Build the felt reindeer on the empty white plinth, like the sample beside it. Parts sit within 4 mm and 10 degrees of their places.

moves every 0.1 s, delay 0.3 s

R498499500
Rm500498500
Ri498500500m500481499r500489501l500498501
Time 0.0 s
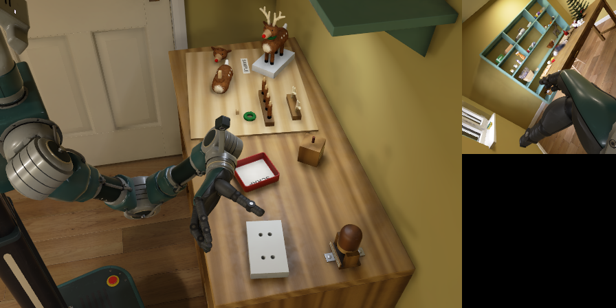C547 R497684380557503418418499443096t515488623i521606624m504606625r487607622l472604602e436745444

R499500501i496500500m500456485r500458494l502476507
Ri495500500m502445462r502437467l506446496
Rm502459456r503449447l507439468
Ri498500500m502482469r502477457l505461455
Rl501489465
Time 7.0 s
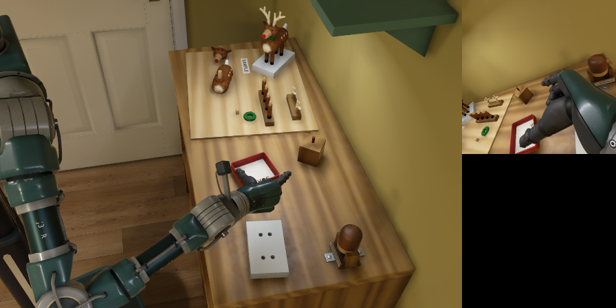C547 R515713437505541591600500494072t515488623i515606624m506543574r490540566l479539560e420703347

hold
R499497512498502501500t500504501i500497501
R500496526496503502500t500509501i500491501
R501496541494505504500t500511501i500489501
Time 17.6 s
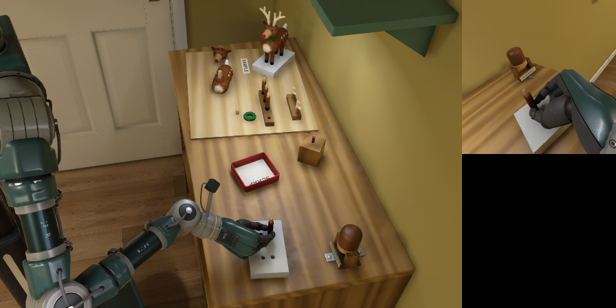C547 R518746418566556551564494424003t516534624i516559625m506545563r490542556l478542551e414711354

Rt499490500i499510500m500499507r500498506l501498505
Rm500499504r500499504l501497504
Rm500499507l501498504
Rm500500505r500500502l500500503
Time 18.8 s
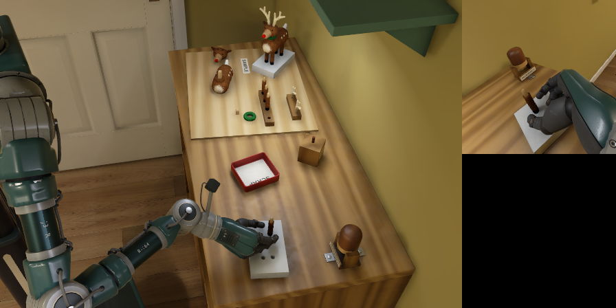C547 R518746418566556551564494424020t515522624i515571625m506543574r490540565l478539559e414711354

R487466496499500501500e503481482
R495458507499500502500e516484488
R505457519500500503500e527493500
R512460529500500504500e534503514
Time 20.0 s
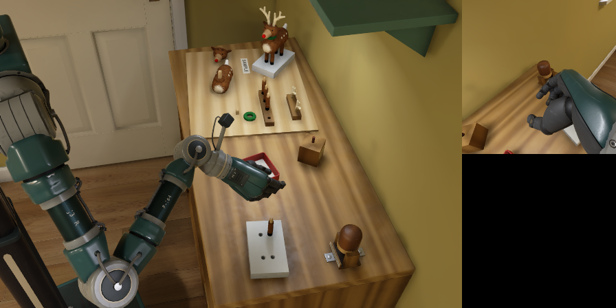C547 R523719441559564549564499423020t515522624i515571625m506543574r490540566l479539560e436714369

hold
hold
hold
hold
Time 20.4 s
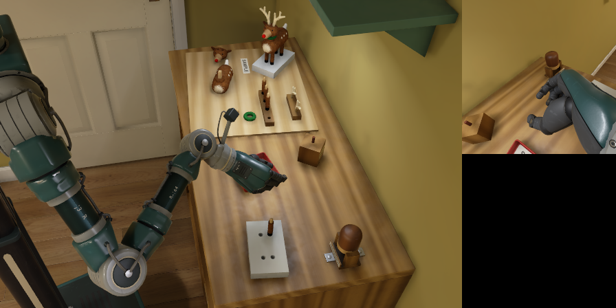C547 R524723448558564550565500424020t515522624i515571625m506543574r490540566l479539560e437716376

hold
B501502500
B504509500
B508521500
B513533500
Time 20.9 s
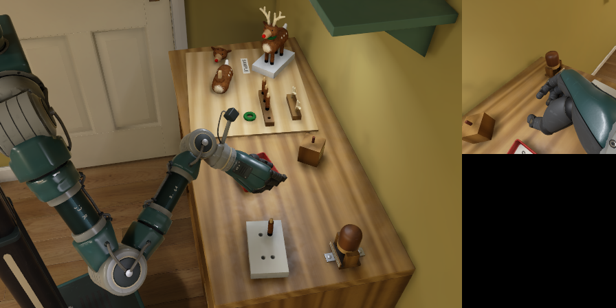C547 R524723448558564550565500424020t515522624i515571625m506543574r490540566l479539560e437716376

R498499505 B517543500
B521551500
B523558500
B525562500
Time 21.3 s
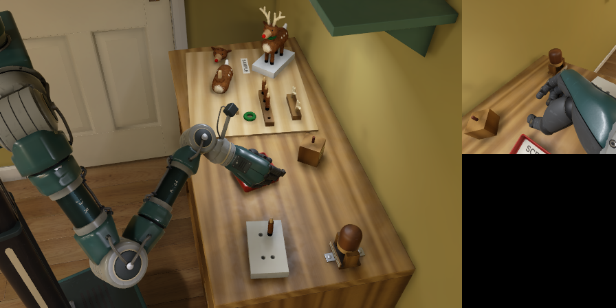C547 R523723457558564550565500424020t515522624i515571625m506543574r490540566l479539560e436717389

B526565499
B526566499
B526565499
B525562500
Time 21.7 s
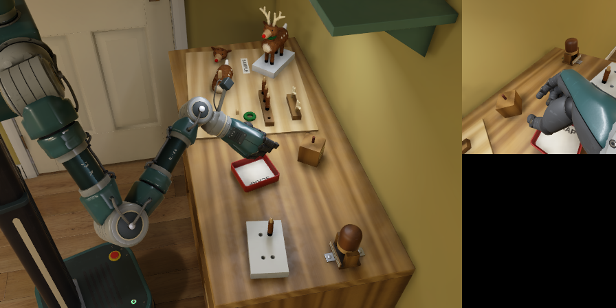C547 R520723483558564550565500424020t515522624i515571625m506543574r490540566l479539560e433716415

B523557500
B520550500
B516541500
B512532500
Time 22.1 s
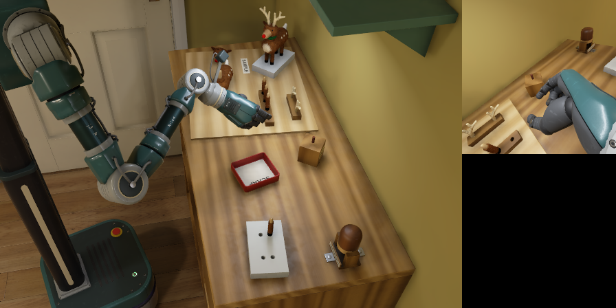C547 R517723511558564549565500424020t515522624i515571625m506543574r490540566l479539560e430716441

B508521500
B504510500
hold
hold
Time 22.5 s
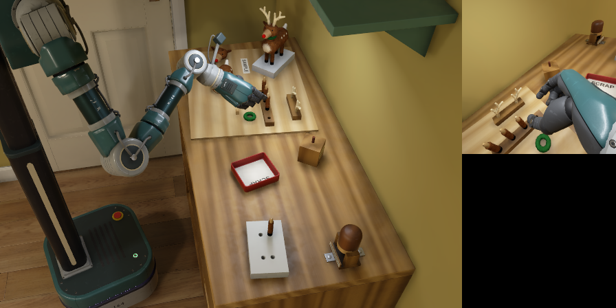C547 R515723528558564549565500424020t515522624i515571625m506543574r490540566l479539560e428716456

hold
hold
hold
hold
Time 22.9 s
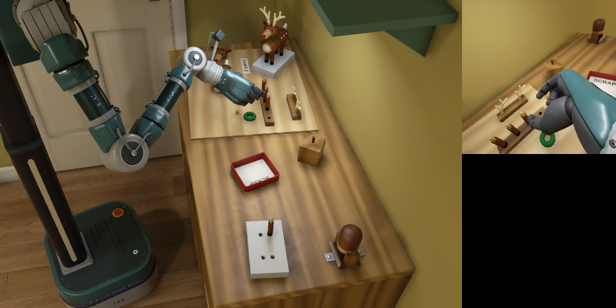C547 R515723528558564550565500424020t515522624i515571625m506543574r490540566l479539560e428716457

hold
hold
R497510502
R496521505
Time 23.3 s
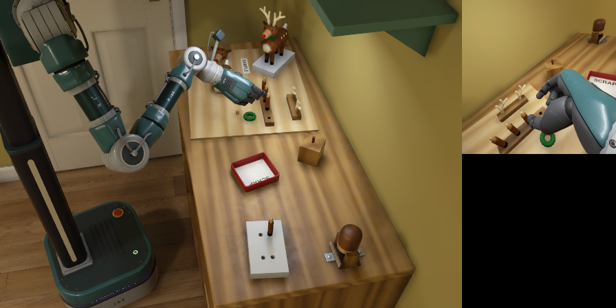C547 R515723529558564549565500424020t515522624i515571625m506543574r490540566l479539560e428716457

R495525506499501500500
R497519505498501499500
R498511503
hold
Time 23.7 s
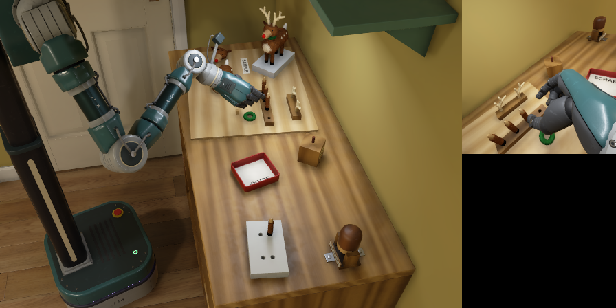C547 R515728530558564549565500424020t515522624i515571625m506543574r490540566l479539560e426718458

hold
hold
hold
hold
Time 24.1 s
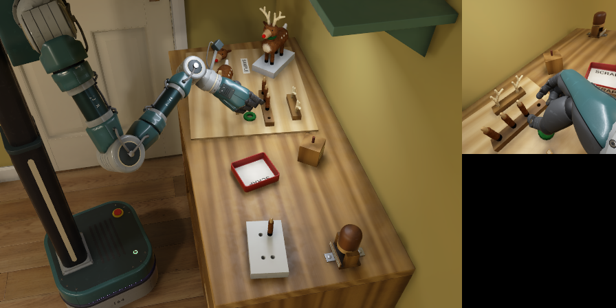C547 R514733531559565548564498423020t515522624i515571625m506543574r490540566l479539560e425719459

R508510506t500503500i500497500e506499505
R518521512t500505500i500495500
R521525514501499501500i500495500
R517521512t500504500i500495500
R511514508t500504500i500495500
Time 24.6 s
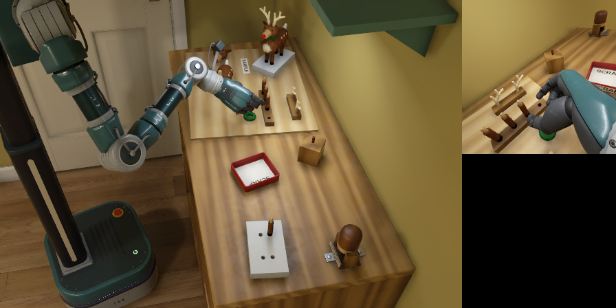C547 R518736533559565548564498423016t515525624i515569626m506543574r490540566l479539560e427719462

R507509506t500504500i500495500
R503504503t499504500i500494500
Rt500504500i501494500
Rt500504500i501494500
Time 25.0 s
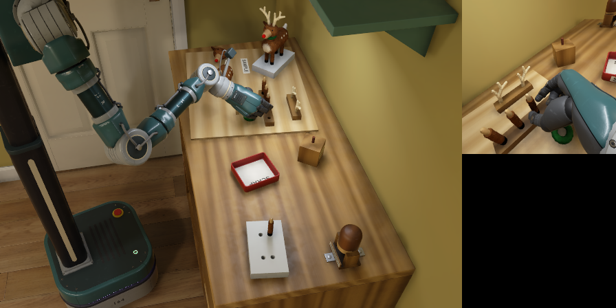C547 R524743537558565549565500424008t515530624i515563626m506543574r490540566l479539560e429720467

Rt500504500i501494500
Rt500503499i500496499
Rt501507498i501493497m500500498r500500498l500500498
Rt501512496i502489495m500500497r500500497
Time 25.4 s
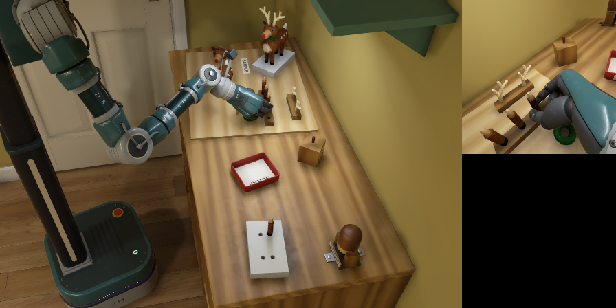C547 R524744537558565549565500424003t515533625i516558626m506543574r490540566l479539560e429720467

Rm500500497l501500497
Rt501513496i502489496m500500497r500500497
Rm500500497r500500497l501500498
Rm500500497l500500498
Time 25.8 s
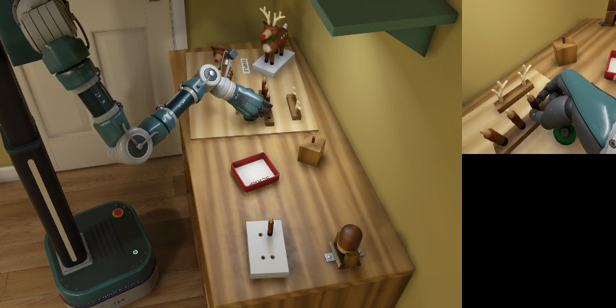C547 R524744537558565549565500424001t515534624i516557625m506544572r490540564l479539558e429720467

Rm500500497r500500497l500500498
hold
R499499500m500500497r500501497l500501498
hold
Rm500500497r500501498l500501498
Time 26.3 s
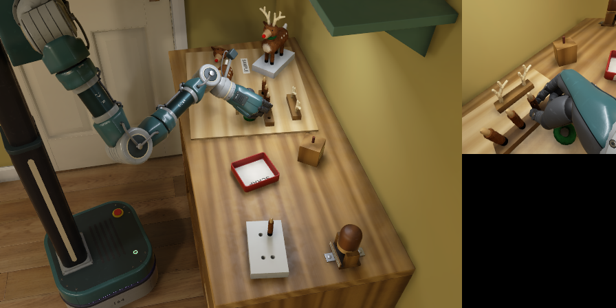C547 R524744537558565549565500424001t515534624i517557625m507544567r490540559l479540554e429720467

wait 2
R499489500m500501499r500501499l500501499
R499479497500501500500
R497472485500502500500e505493487
R494476470500504500500r499501499e500491475
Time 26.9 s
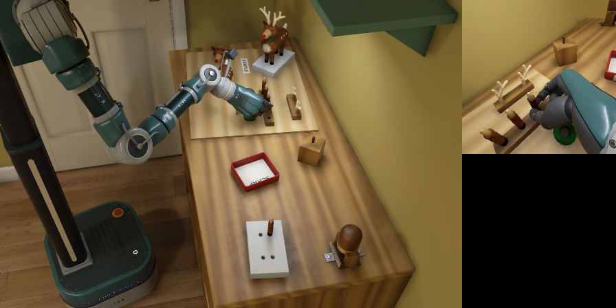C547 R524743537558565549565500424001t515534624i517557625m507544564r490541557l478541552e429720467

R491484456500506500500e492491467
R490493449500507500500e486492465
R490499447500507499500e482491464
R491500447500508499500e481489465
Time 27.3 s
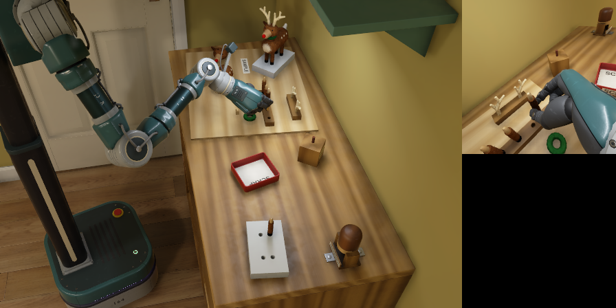C547 R523734526561565546561500420002t515534624i517557625m507545563r490542556l478542551e428717459

R490501448501509499500e481488467
R490501448501509500500e481487469
R490500448500509500500e481486471
R491499447500510499500e481485473
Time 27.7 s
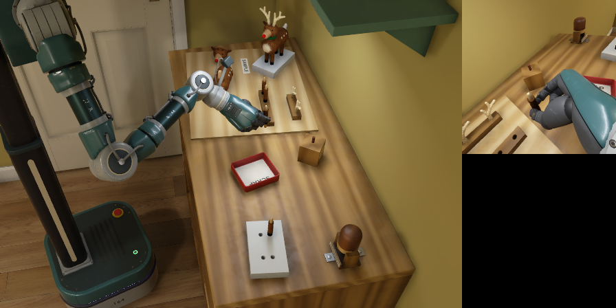C547 R520734504566564540552500414002t515534624i517557625m507545563r489543556l478542551e421713445

R491499448500510499500e481485475
R491499448500510500500e481484477
R492497447500510500500e482484479
R492497447500510500500e482484480
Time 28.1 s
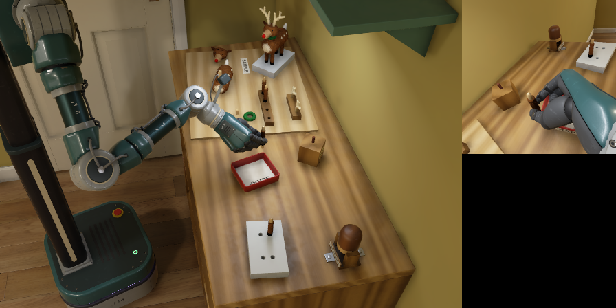C547 R517734482571563531540501408002t515534624i517557625m507545563r489543556l478542551e413707433

R492497447499510500500e482485482
R493496448499510500500e483486485
R493496448499510500500e483487487
R493497448500509500500t502512496e483488488
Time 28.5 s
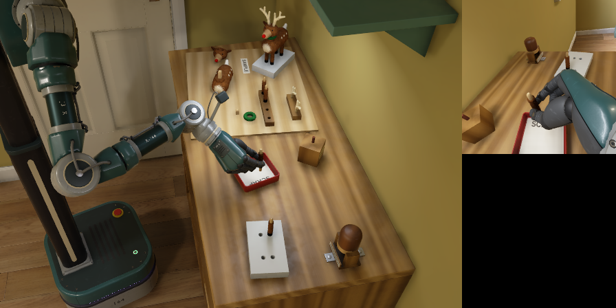C547 R514733460574564522528501404002t515534624i517557625m507545563r489543556l478542551e406701425

R494498448500508500500e484489490
R495499450499508500500e486491492
R495502456499507500500e489493494
R496504463499505500500e491495496
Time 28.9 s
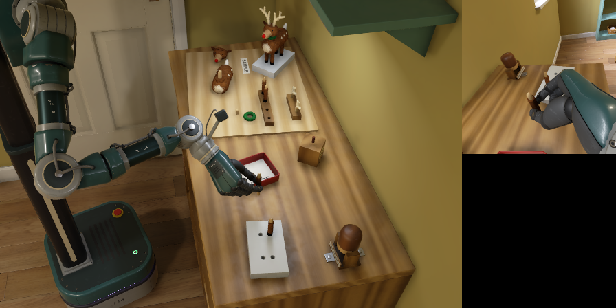C547 R512732439576564513516501401002t516534624i517557625m507545563r489543556l478542551e399696420

R497508475500503500500e494499499
R498510485500503500500e498502502
R499508494
hold
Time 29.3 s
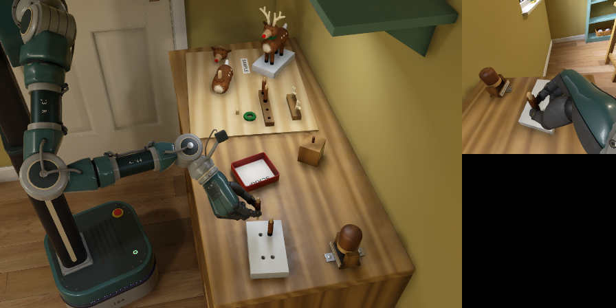C547 R511734423577564507509500400002t516534624i517557625m507545563r489543556l478542551e395694418

hold
R499499501
hold
R501501500499500500500
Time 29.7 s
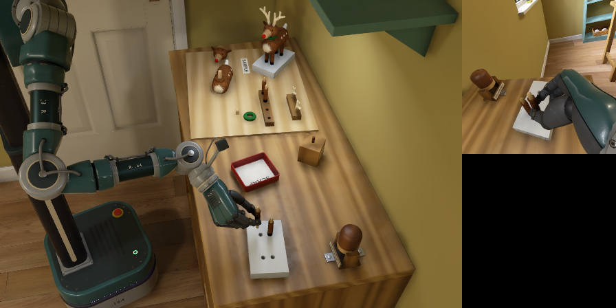C547 R511736421577564505507500400002t516534624i517557625m507545563r489543556l478542551e394694419

R503505498498499499500
R505507497497499499500
R505507496497500499500
R504505498
hold
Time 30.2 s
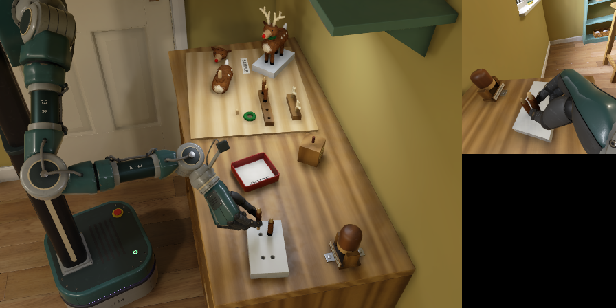C547 R513738420577563505508498400002t516534624i517557625m507545563r489543556l478542551e395695419

hold
hold
R499500500
R500501500
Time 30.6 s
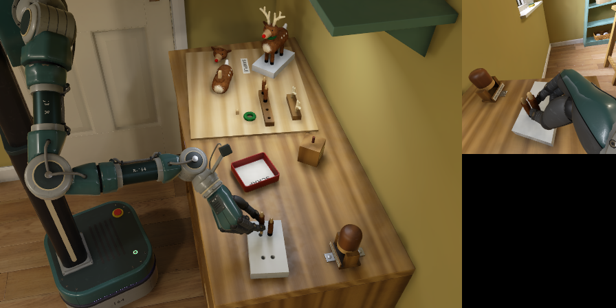C547 R514739419578563503507496400002t516534624i517557625m507545563r489543556l478542551e396696420

R500503500
R499504500
R499505501
R499506501
R499506501
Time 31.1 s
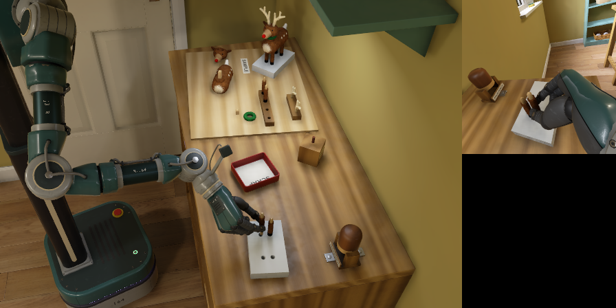C547 R514740419578563503507496400002t516534624i517557625m507545563r489543556l478542551e396697421

R499505501e502499499
R500505501
R500505500500500500500
R499506501
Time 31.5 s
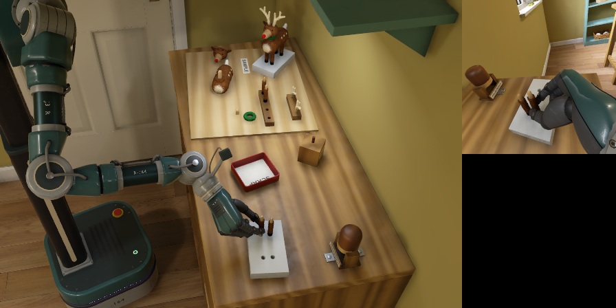C547 R514743419577563503507497400002t516534624i517557625m507545563r489543556l478542551e396698421

R499506501
hold
R499501500
hold
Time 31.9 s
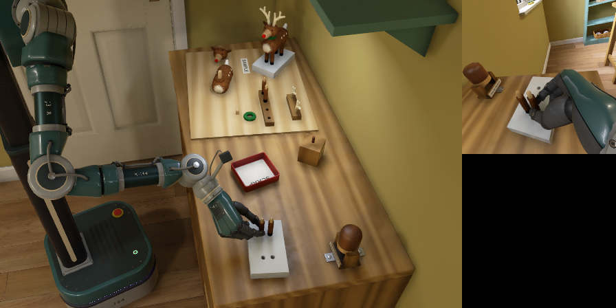C547 R514745419577563504507497400001t516534624i517557625m507545563r489543556l478542551e397699422

hold
Rt500509497i501491497
R499500501t500504499i500497499
Rt500499500i500501500
